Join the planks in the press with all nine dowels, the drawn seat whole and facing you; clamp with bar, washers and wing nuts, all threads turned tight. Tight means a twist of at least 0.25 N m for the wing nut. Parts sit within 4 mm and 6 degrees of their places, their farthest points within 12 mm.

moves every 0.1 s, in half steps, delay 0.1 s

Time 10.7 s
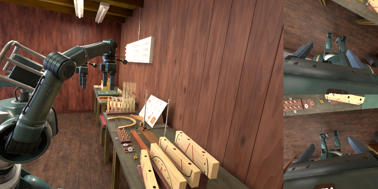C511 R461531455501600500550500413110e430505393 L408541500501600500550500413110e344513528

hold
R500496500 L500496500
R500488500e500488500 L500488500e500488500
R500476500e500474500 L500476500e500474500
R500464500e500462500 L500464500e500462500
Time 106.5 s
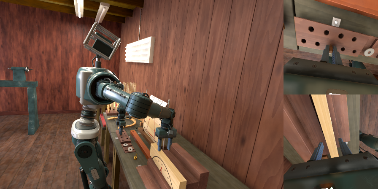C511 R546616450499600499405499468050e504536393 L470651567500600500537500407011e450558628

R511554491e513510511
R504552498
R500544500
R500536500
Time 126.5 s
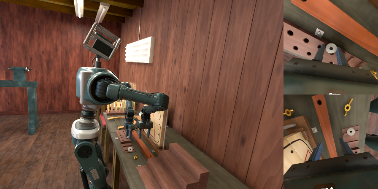C511 R520634521500600499407500463056e533546456 L488653559500600501562500422033e468555617

hold
hold
hold
hold
R496508518
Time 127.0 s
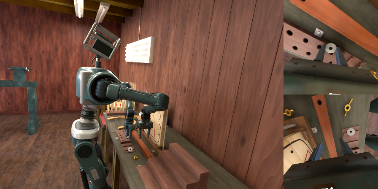C511 R520634521500600499407500463056e533546456 L488653559500600500562500422032e468555616

R489518539 L502500500
R483532564 L502482500
R481542578500502500500 L502460504
R482550572 L504434522500498500500
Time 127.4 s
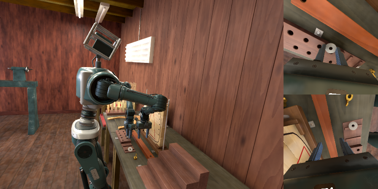C511 R518638529500600499407499463056e532549464 L488652559500600500562500422032e468554617

R488558553 L505418540500496500500
R495562531 L506410552500496500500
R499558514 L507412556500496500500
R501552506 L507414562500494502500e449432538
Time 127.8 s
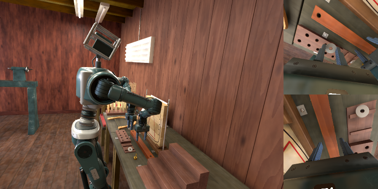C511 R515651541500600498407499464056e527559477 L489634567501600499564499423032e462542625

R500542502500500500460 L509414561500494502500
R500524500500500500460 L509412561502496500500
R500508500500500500460 L507412562502496500500
R500500500500500500460 L507414562502494500500
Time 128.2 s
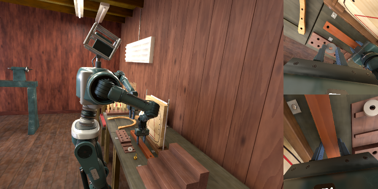C511 R515658541500600498407499464043e524564479 L491617579501600499566499425032e450529633

R500500500500500500490 L509416559500494502500
R500500500500500500490 L509416559500496502500
R500500500500500500490 L509416561500496500500
L509414561502494500500e452474506
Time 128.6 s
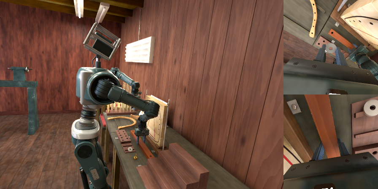C511 R515658541500600498407500464042e524564479 L493596593500600499569499428032e436522637

L509414561e460476503
L509414561502496502500e470480501
L507416560500494500500e472484500
L509414561500494500500e480480498
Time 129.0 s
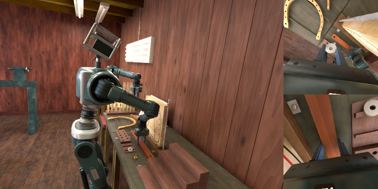C511 R515658541500600498407500464042e524564479 L494578606500600500572499430032e427518638

L509414561500494500500
L509414561
L507414560502496502500
L507416558502494502500
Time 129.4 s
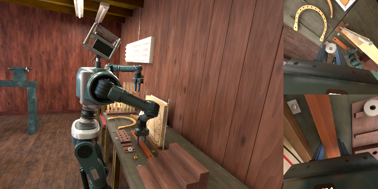C511 R515658541500600498407500464042e524564479 L496559619501600499574499433032e423514637

L509420555
L508436545500496500500
L505458530
L503480516
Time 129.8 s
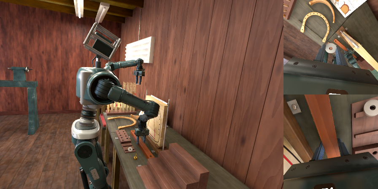C511 R515658541500600498407500464042e524564479 L497544629500600499576499435032e425510636

L501494506502500500500
L500500500
hold
R500498500
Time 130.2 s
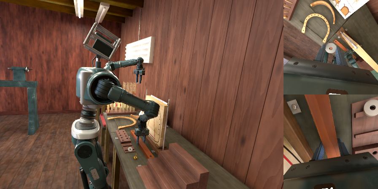C511 R515658541500600498407500464042e524564479 L497542630500600500576500435032e425509636

R500480502
R498454504
R497422510
R497398512
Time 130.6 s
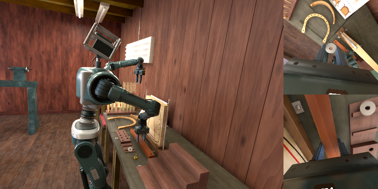C511 R515653542500600498407499464042e525562478 L497542630500600500576500435032e425509636

R499388516e520432500
R501388516
R501388516
R504390518
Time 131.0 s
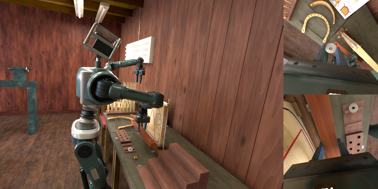C511 R515630545500600498407499464042e529549478 L497542630500600500576500435032e425509636

R504390518
R504390518
R504390518500500498500
R504392518
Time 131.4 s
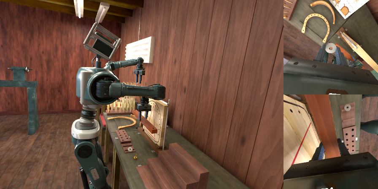C511 R515606549500600499406499465042e531536478 L497542630500600500576500435032e425509636

R504392518
R506392518
R508392517
R510392517
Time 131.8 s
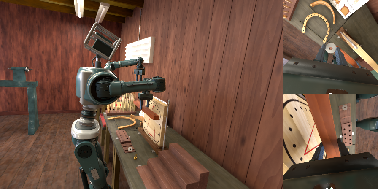C511 R516584553500600498406500465042e530525479 L497542630500600500576500435032e425509636

R518394519
R528398522
R540400523
R550406524500500498500
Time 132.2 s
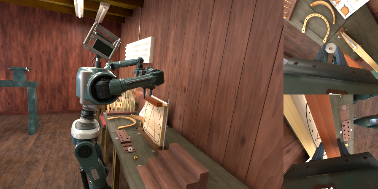C511 R521562557500600498406499465042e527515482 L497542630500600500576500435032e425509636

R564428525
R573454528
R566482526
R550504520
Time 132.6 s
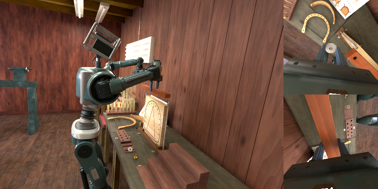C511 R534548562500600498407499464042e522509490 L497542630500600500576500435032e425509636

R527508510
hold
hold
hold
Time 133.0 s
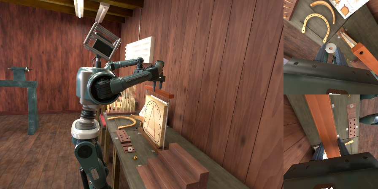C511 R539549564500600498406499465042e520510494 L497542630500600500576500435032e425509636

R500508500
R500518498
R500522498
R500522498
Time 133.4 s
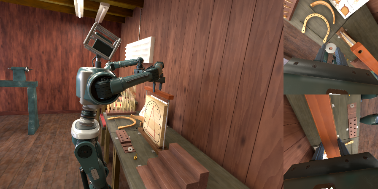C511 R539552564500600498406500465042e520511493 L497542630500600500576500435032e425509636

R498530500
R498538500
R500542500
R500538500
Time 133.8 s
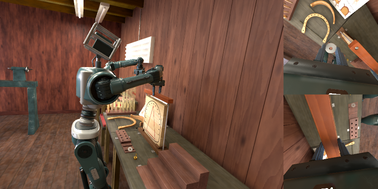C511 R539559564500600498406500465042e522514492 L497542630500600500576500435032e425509636

R500530498
R500520498
R498510500
hold
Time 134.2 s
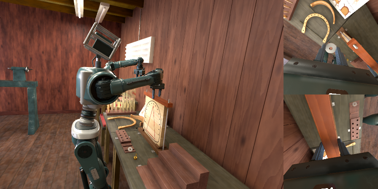C511 R539565564500600499406500465042e524518491 L497542630500600500576500435032e425509636

hold
R500502500 L511506483
R500500500498500500512 L521510464e517488492
L535516439e533484489
L546518422e547480484
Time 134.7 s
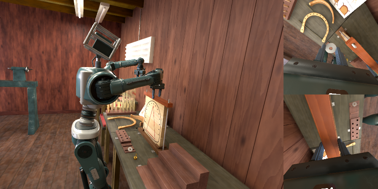C511 R539565564500600499406499465048e523518491 L499544626500600500576500435032e427508635

L549522414
L547522416
L537518435
R500496500 L524512456
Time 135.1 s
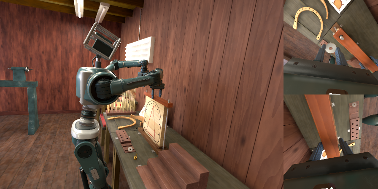C511 R539565564500600498406499465054e523518492 L508547611500600500576500435032e438505631

R500482500 L512506477
R500466500500500500491
R498456496
R491456489502500500500
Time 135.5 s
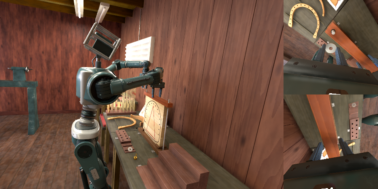C511 R539561564500600498406499465049e523516492 L512549603500600500576500435032e443504629

R471470462506500501500
R448486434510500503500e538486404
R437502417512500505500e539494390
R435516415513500507500
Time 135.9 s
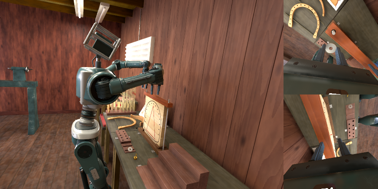C511 R535555559500600501406500465045e526512481 L512550603500600500576500435032e442504629

R442542429513500507500
R451566438513500507500
R462584453511498507500
R469594463511498507500
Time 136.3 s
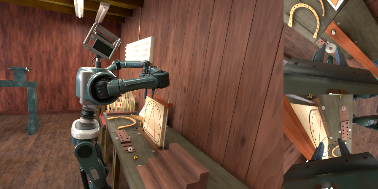C511 R522561543496599511406501465045e532517460 L512549603500600500576500435032e442504629

R471596470511500507500
R471598470513500507500
R473596470512500505500
R475598468512500505500
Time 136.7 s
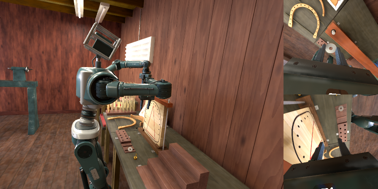C511 R515583535492598520407499464045e534529449 L512549603500600500576500435032e442504629

R475598470512500505500e492554451
R473596470512500505500
R473594470510500505500
R475596470510500505500
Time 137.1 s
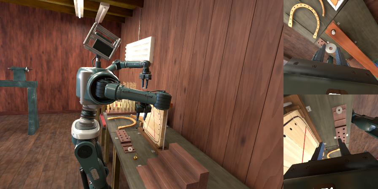C511 R510604528489595529407500464045e532541439 L512549603500600500576500435032e442504629

R478594472512500505500
R475596470512500505500
R475596470512502505500e473550464
R476594472512500505500e473544470
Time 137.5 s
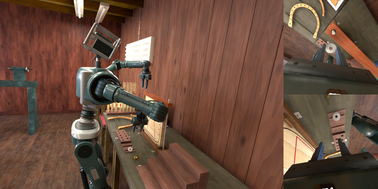C511 R504625521485592537407499464045e527554430 L512549603500600500576500435032e442504629

R478594472510500503500e472546472
R478586474510500503500e472542478
R482568477508502503500
R489548485506502501500
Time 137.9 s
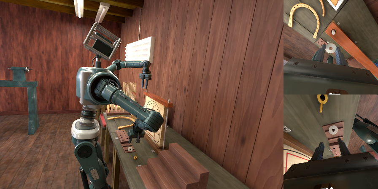C511 R499645515482588544407499463045e521564425 L512549603500600500576500435032e442504629

R495526492502500502500
hold
R500498500500500500500
hold
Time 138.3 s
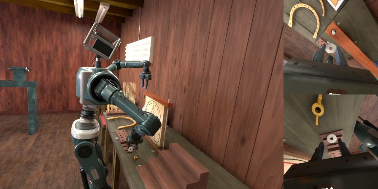C511 R497652513481587546407499464045e519567423 L512549603500600500576500435032e442504629

R500500500
L502500502
R496508504498500500500 L511500511
R493514507498500498500 L520500522
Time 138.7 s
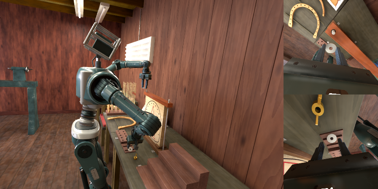C511 R497652513481587546407499464045e519567423 L512549603500600500576500435032e443504629

R493516507496500498500 L527502532
R494516504 L527504536
R497514506 L520508528
R495514506 L513514517
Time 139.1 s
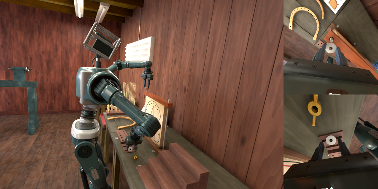C511 R496654514482588544407499464045e519569426 L517550608500600500576500435032e445505629

R497512506 L507516511
R499512506498500500460 L505516510
R500506504500500500460 L502516504
R498502502500500500460 L500514500
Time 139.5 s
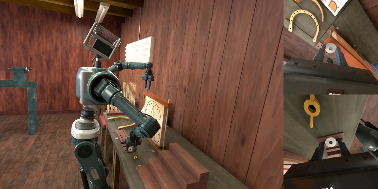C511 R495658516482588544407499464041e519571428 L519553612500600500576500435032e447507629

R500500500
R500500500
hold
hold
R505480490 L500512500e498496498
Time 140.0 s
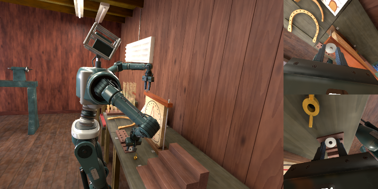C511 R495658516482588544407499463034e518572428 L520555612500600500576500435032e447507629

R511456483500500498500 L500522500
R521426486496500498500e516450479 L500522500
R530408495492500497500e525438490 L500516500500500500511
R536398503488500495500
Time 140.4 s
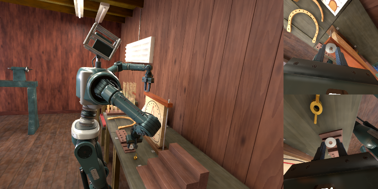C511 R497649513483589543407500464034e520566424 L520558612500600500576500435032e446508629

R539398507488498495500
R541398507488498495500
R541398509488498495500 L502500500
R539398509488500495500e521434514 L502482500
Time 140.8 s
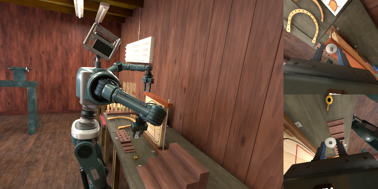C511 R506627514486593535407500464034e525553424 L519559612500600500576500436043e446508629

R539400509488500497500 L499462494500500500491
R541398509488500495500 L487452469500496500500
R541398509488500495500 L477460440500494500500
R541396509488500495500 L469478416500492500500
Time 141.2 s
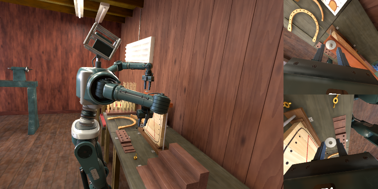C511 R513608516488595528407499464034e529540428 L519554611500600500577499436039e446505628

R541398509488500495500 L466498405500490500500
R541398511488498495500e506440528 L467516400500490500500
R541400511488500495500e503436534 L472532402500490500500
R541398511487500493500 L482550407498488500500e527492484
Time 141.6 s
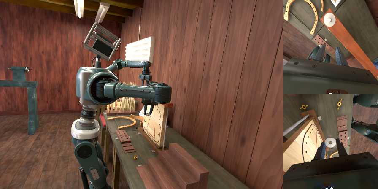C511 R523583518492598518407499464034e531528433 L512551591501600501581500442034e446502627

R543400510487500493500 L489564417498488500500
R555404513488500495500 L493574422498490500500
R570416518488500495500 L496580426498490500500
R584436525487500493500 L498580426498490500500
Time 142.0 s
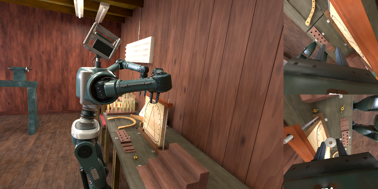C511 R532561521496599509407499464034e531516441 L509564573500600500586500448034e453502623

R591460528487500493500 L498580426500490500500e559514463
R578482525490500495500 L498580426500490500500e561514457
R558494517494500497500 L500578428500490500500e560520455
R531500509496500496500 L498578426498490500500e562528449
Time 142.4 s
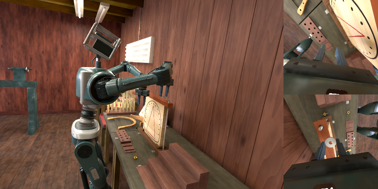C511 R549551526498600501407499464034e531510454 L508581557500600501589500455034e466505615

R512502503 L498580426498490498500
R502502500 L498580426498490498500
L498578428500490500500
L498578428500490500500
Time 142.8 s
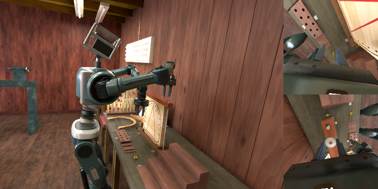C511 R553551527500600498407499464034e531510457 L508598542500600500592500462034e479512604

L498580426500490500500
L498580426498490498500
L498578428500490498500
L496578428500490500500e528554423
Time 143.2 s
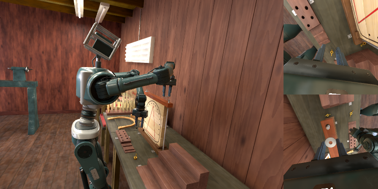C511 R553551527500600499407499464034e531510457 L508615526500600500595500469034e489524589

L496578426500490500500
L498580426498490498500e512576431
L498578428498490498500e500604448
L498576430500490500500e488618451
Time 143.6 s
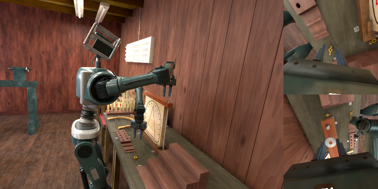C511 R553551527500600499407499464034e531510457 L507632511500600500597500476034e493537572

L498572434500490500500e478616452
L499558446e475594460
L499540464500496498500e478564472
L501520484e487532485
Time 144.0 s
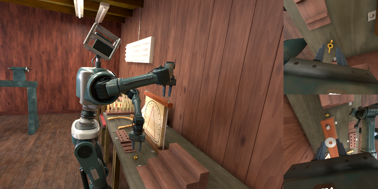C511 R553551527500600499407499464034e531510457 L506647497500600500598500482034e490560563

hold
L502500500
L500500500
R502500498 L500502500
R505500486 L498516500500498500500
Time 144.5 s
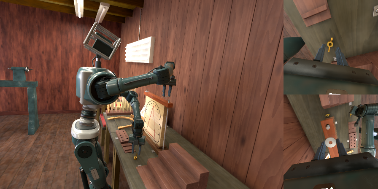C511 R553551527500600499407499464034e531510457 L507650495501600500599500483034e488564561

R512500473 L496532502e488528497
R517500462 L498540500e480542498
R517502458 L500542500
R511508467 L500534500
